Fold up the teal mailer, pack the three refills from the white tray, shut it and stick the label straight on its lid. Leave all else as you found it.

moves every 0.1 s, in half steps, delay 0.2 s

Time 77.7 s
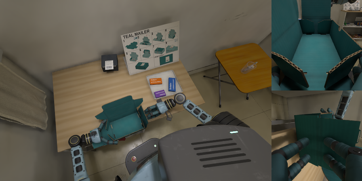C564 R515707307414538466465407486026t519479631i519521631m481521631r481479631e615680272 L462720286591521535536500407112t519578624i519417621m481422624r481578624e447684203

R474496483504502489500 Lr500492504
R472502482506500483500 Lt500496502i500506504m500505502r500495503
R472508484511500474500
R475510487514500465500 Lt500496502i500505503m500505503r500494503
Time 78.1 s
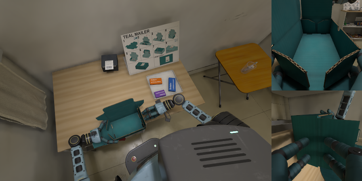C564 R511707305416542467460409484027t519479631i519522631m481521632r481479631e615680273 L462720286591521535536500407112t519574626i519424624m481428627r481571627e447684203

R479508488518500455500i500500501m500501500
R482506490519500452500 Lt500497501i500503501m500504502r500495502
R487504493515500463500i500499500 Lt500497501m500505502r500494502
Rm500503500
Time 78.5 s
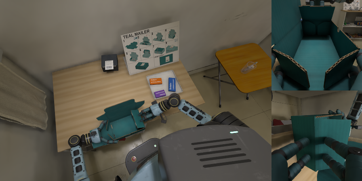C564 R508709304427562471442421477027t519479631i519522632m481519631r481479631e613681279 L462720286591521535536500407112t519573626i519424625m481428628r481571627e446683203

Ri500499499m500503501 Lt500499501i500500501m500502501r500497501
Lm500503501r500496502
Rm500500501 Lt500498501i500502501m500505502r500494503
Rm500499500 Lt500499500i500501500m500503501r500497501
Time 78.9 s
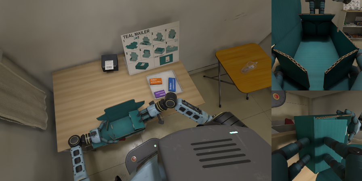C564 R507709304433569474436428475026t519479631i519522631m481522631r481479631e611681282 L462720286591521535536500407112t519573627i519423625m481428627r481571627e446684203

R499504496504500489500 Lt500501500m500501501r500498501
R496508494512500472500 Lt500502499i500499499m500499500r500499500
R492512493517500457500 L503498497m500501501
R492514493520500450500 L504500495i500501501m500499499r500501500
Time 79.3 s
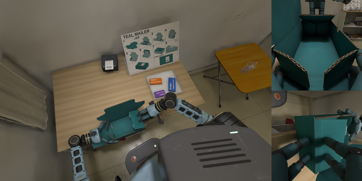C564 R507710303438575476430434472027t519479631i519522631m481522631r481479631e609682283 L462720286591521535536500407112t519574626i519423624m481427627r481572627e447684203

R490514492521502446500i500499500m500498499e420520542 Li500501500m500499498r500502499
R490516492522502444500i500499500e410520540 Lt500498501i500503502m500501500r500499501
R489518494522500444500e402516538 Li500504502m500503501r500497501
R489522494522500444500 Lt500494503i500509505m500508504r500492504
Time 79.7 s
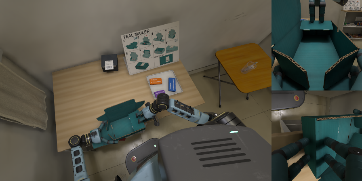C564 R506712303459590484416456468026t519479631i519521631m481521631r481479631e598685290 L462720286591521535536500407112t519575626i519423624m481427626r481573627e447683203

R491530495522500444500m500500501 Lt500493503i500512505m500510504r500490504
R492538497521500446500 Lt500494502i500510504m500508503r500492503
R494534498518500455500 Lt500497502i500506503m500504502r500495502
R498522499 Lt500500501i500501501m500501501r500498501
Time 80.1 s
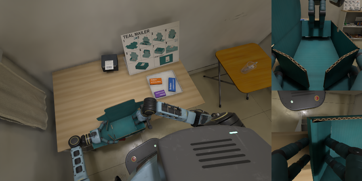C564 R504716302488599495407487465026t519479631i519521631m481522631r481479631e583686295 L462720286591521535536500407112t519572627i519426626m481429627r481570628e447683203

Rm500498500 Lt500501500i500498499m500499500r500499500
Lt500501499i500497498r500501499
Lt500502499i500497498m500499499r500502499
Li500498499m500498499r500503499
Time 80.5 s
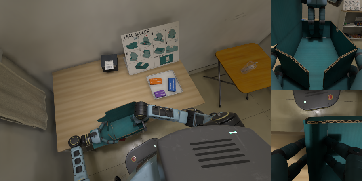C564 R504719302500600500406500465026t519479631i519521631m481521631r481479631e577686296 L462720285591521535536500407112t519572627i519425625m481427627r481571628e447683203

Rt500504500m500499500r500504500 Lt500501500i500500501m500499500r500501500
R504500499i500501500 Lt500502499m500497499r500504498
R508502501t500499500r500504500
R510502501500498500500t500506498i500488497m500487496r500510497
R511502504t500518492i500470487m500470486r500526488
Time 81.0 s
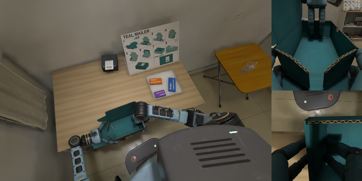C564 R505719302500600500407500464025t519481631i519522631m481522631r481481631e578686296 L462720286591521535536500407112t519575626i519424625m481425626r481574626e447683203

R511500504t500528486i500459475m500458474r500539475
R509498503t500527485i500461474m500460473r500540472
R508498503t500523487i500467478m500466477r500536474
Rt500522488i500469479m500468478r500534475
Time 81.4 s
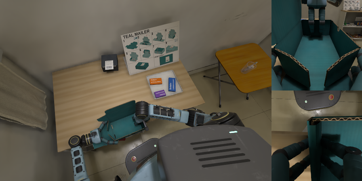C564 R506719303500600500407500464003t519490627i519509627m481509627r481490628e579686297 L462720286591521535536500407112t519576625i519424625m481424625r481576625e447683203

hold
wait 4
R501506498t500520489i500470480m500469479r500532478
R503514499t500518491i500473483m500472482r500529481
R503520499t500517492i500475485m500474484r500528483
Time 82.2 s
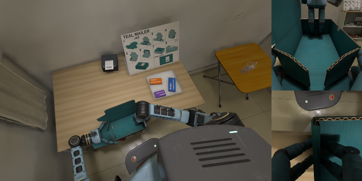C564 R506719303500600500407500464003t519490627i519509628m481509628r481491628e580686297 L462720286591521535536500407112t519576625i519424625m481424625r481576625e447683203

R503522499t500516493i500476486m500475486r500526484
R503528499t500515493i500477487m500476487r500525485
R503534499m500476486r500525486
R503534499t500514493r500524486
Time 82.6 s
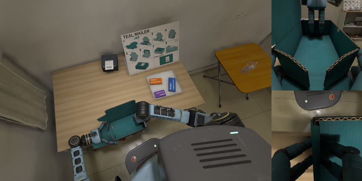C564 R506720303500600501407500464003t519490628i519509628m481509628r481490628e580686297 L462720285591521535536500407112t519576625i519424625m481424625r481576625e447683203

R500500500500500500500
hold
hold
hold
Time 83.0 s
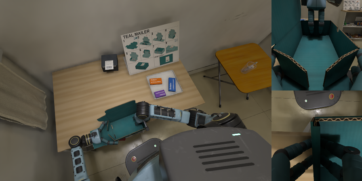C564 R506720303500600501407500464003t519490627i519509628m481509628r481490628e580686297 L462720285591521535536500407112t519576625i519423625m481424625r481576625e447684203

R502502501
R502500501t500514494i500477487m500476487
Ri500478487m500477487r500523487
hold
hold
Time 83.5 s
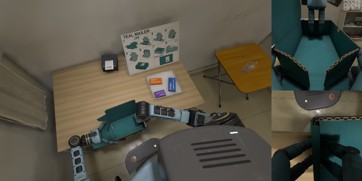C564 R506720303500600501407500464004t519490628i519509628m481510628r481490628e580686297 L462720286591521535536500407112t519576625i519424625m481424625r481576625e447683203

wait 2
R501506498t500508496i500486493m500485493r500514493
R501508498498498499500t500501499i500498499m500497499r500503499
Rt500498500i500502500m500502500r500498500
Rt500497500i500504500m500504500r500497500
Rt500494501i500507501m500507501r500494501
Rt500491502i500510502m500510502r500491502
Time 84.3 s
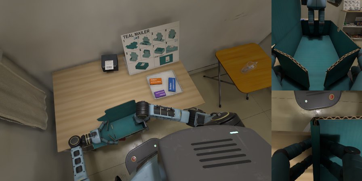C564 R506721303500600500407500463007t519488628i519511628m481511628r481488628e580686297 L462720286591521535536500407112t519576625i519424625m481424625r481576625e447683203

R503500499r500491502
Rt500495502i500506502m500506502
Rt500497501i500504501r500496501
Rt500498501m500502501 Li500502501
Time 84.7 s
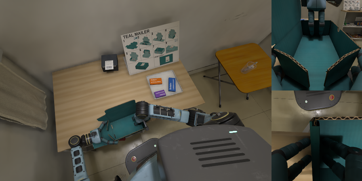C564 R506721303500600500407500463025t519479630i519520630m481520630r481480630e580686297 L462720286591521535536500407112t519576625i519424625m481424625r481576625e447683203

Ri500502501
Rm500501500
R503482499 Li500501500
R503448499e488492517
R503418499e486472559
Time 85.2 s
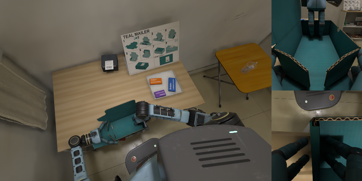C564 R506721303500600500407500463030t519477631i519523631m481523631r481477631e580686297 L462720286591521535536500407112t519576625i519424625m481424625r481576625e447683203

R506406500e489448598
R517420506e505438608
R531450513e524442589
R535480514e534454561 Li500499500
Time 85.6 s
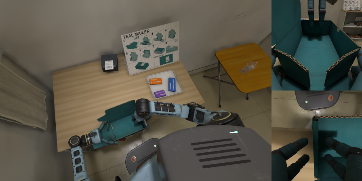C564 R507708303499600501407500463031t519477631i519523631m481523631r481477631e578680308 L462720286591521535536500407112t519576625i519425625m481424625r481576625e447683203

R528506512e532470537
R515518505e522480522
R508520503e514486515
R504518499e508486513
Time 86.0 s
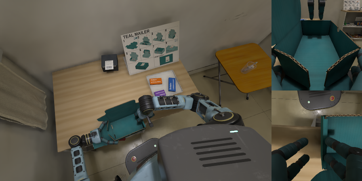C564 R511707305500600500407500463030t519477631i519523631m481523631r481477631e583674316 L462720286591521535536500407112t519576625i519423625m481424625r481576625e447683203

R504520499e506488513
R504518499m500501501e504488514
R504512501e501488515
R500502500501502498500m500502502e496484518
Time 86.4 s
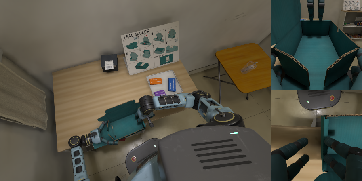C564 R511708305499600500407499463029t519477631i519522631m481521630r481477631e584672319 L462720285591521535536500407112t519576625i519423625m481424625r481576625e447683203

R494490498500502500500m500503502e490478524
R483490494498500506500m500503502e486480521
R468500489494500511500i500502500
R464522487493500513500i500501500m500501500
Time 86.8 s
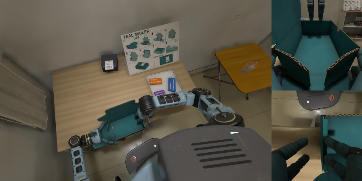C564 R510707305498600500407498463030t519477631i519523631m481523631r481477631e583669322 L462720286591521535536500407112t519576625i519424625m481424625r481576625e447683203

R470548489m500499499
R481568493497500508500i500499500
R493580495
R499576497
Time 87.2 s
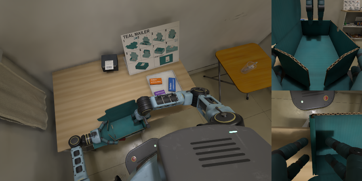C564 R504713304493600497407492463031t519477631i519524631m481523631r481477631e582670321 L462720286591521535536500407112t519576625i519424625m481424625r481576625e447683203

R503564499
R503544499
R503524499
hold
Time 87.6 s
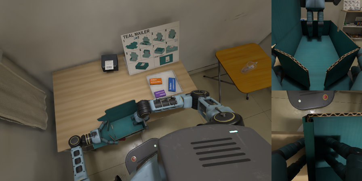C564 R504723304492600497407491463030t519477631i519523631m481523631r481477631e584672318 L462720286591521535536500407112t519576625i519424625m481424625r481576625e447683203

R501512498500500500500r500499501
R501512498t500499501
hold
Rt500499502r500498502 Lt500505496i500495496m500494496r500506496
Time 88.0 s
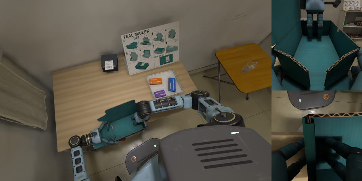C564 R504723304493600497407492463029t519478630i519523631m481523631r481478630e583672318 L462720286591521535536500407112t519576625i519423625m481424625r481576625e447683203

Rt500498502 Lt500507495i500493495m500493495r500508495
Ri500501500 Li500494496
hold
Rr500497501
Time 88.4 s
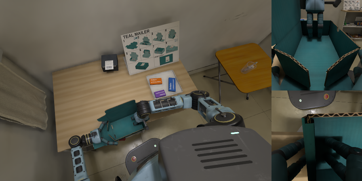C564 R504723304493600497407493463029t519478631i519523631m481523631r481478631e583672318 L462720285591521535536500407112t519582621i519418621m481419622r481582621e447683203

hold
Rt500497501r500496501 L496498499
L478496490499500502500
Ri500499500 L459492479499498504500
Rr500496502 L440488471498498506500
Rt500497502 L437488467498498506500
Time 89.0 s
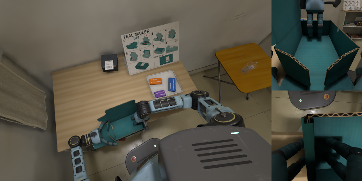C564 R504723304493600497407493463030t519478631i519524631m481523631r481478631e583672318 L461720285591521535536500407112t519583620i519417621m481417621r481583620e446683202

Rr500496502 L453490477499498504500
Rt500497502
Rr500495501 L491498495
hold
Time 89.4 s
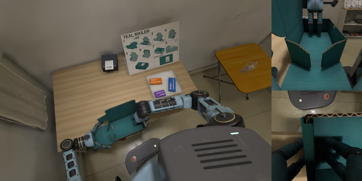C564 R504723304493600498407493463030t519477631i519523631m481523631r481478631e583672318 L452718280590524536537500407112t519583620i519417621m481417621r481583620e442681200

hold
Rt500496501
Lt500499501i500501501r500499501
Lt500495503i500505503m500504503r500495503
Lt500489507i500511507m500511507r500489507
Lt500486509i500514509m500515509r500485509
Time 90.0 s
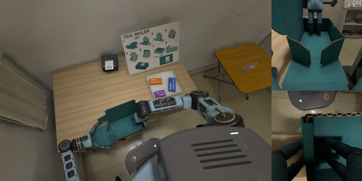C564 R504723303493600497407493463030t519477631i519523631m481523631r481477631e583672318 L451718280590524536537500407112t519583621i519417621m481417621r481583621e442681200

Lt500488508i500513508m500514508r500487508
Lr500491505
hold
hold
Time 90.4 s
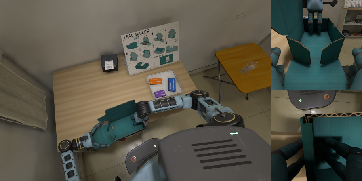C564 R504723303493600497407493463030t519477631i519523631m481523631r481477631e583672318 L451718280590524536537500407112t519569630i519431630m481431629r481569629e442681200

Lt500499500
Lt500488500i500512500m500513500r500487500
Lt500488500i500512500
Rt500497501 Lt500489500i500511500m500512500r500488500
Lt500490500i500510500m500511500r500489500
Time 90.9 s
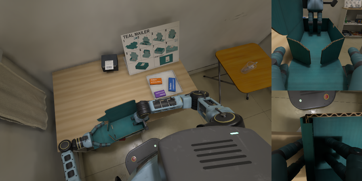C564 R504723303493600497407493463030t519477631i519523631m481523631r481477631e583672318 L451718280590524536537500407105t519560632i519439632m481439631r481561631e442681200

Lt500489500i500511500m500512500r500488500
Lt500490500i500511500m500512500r500488500
Lt500496500i500510500m500505500r500495500
Lt500497500i500504500m500504500r500495500
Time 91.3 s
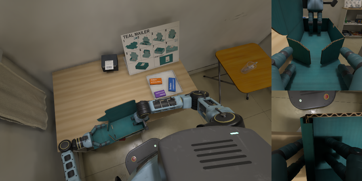C564 R504723303493600497407493463030t519477631i519523631m481523631r481477631e583672318 L451718280590524536537500407079t519547632i519452632m481453631r481547631e442681200

Rr500495502 Lt500497500i500504500
Lt500495500i500507500m500509500r500491500
Lt500498500i500502500m500501500r500499500
Lt500493499i500511499m500511499r500489499
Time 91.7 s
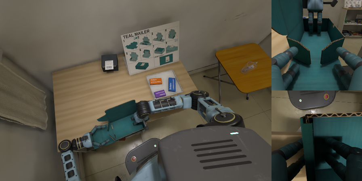C564 R504723303493600497407493463030t519477631i519523631m481523631r481477631e583672318 L451718280590524536537500407068t519542632i519458632m481458631r481541631e442681200

L513500507t500500499i500498500m500497500r500503500
L535500516m500497500r500503500
L555500524t500503500i500495500
L567500528499500497500
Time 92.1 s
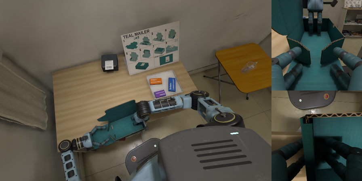C564 R504723303493600498407493463030t519477631i519523631m481523631r481477631e583672318 L452718280590524536537500407058t519538631i519464631m481464631r481536631e443681200

L572500530
L574500532i500498500
L572502531
L562502528t500501501
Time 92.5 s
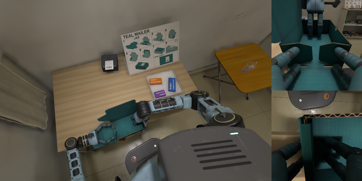C564 R504723303493600498407493463030t519477631i519523631m481523631r481477631e583672318 L461718284590523536537500407063t519540631i519460631m481460631r481540631e447683201

L528500512
L476498490
L430496471t500502500
Rr500494501 L400494459499500502500i500498499
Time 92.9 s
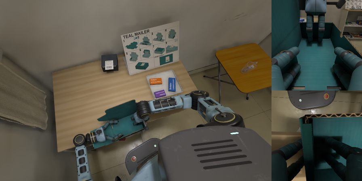C564 R504723303493600498407492463030t519477631i519523631m481523631r481477631e583672318 L469718288590523536537499407064t519540632i519460631m481460631r481540631e449684201

L407494463t500502499
L439494474t500501499
L470496488t500499500i500500501
Lt500499500i500501501
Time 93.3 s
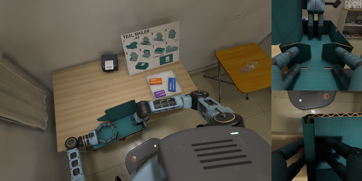C564 R504723303493600498407493463030t519477631i519523631m481523631r481477631e583672318 L455718282590524536538499407067t519542631i519459631m481460631r481540631e444681201

hold
Li500501500
hold
hold
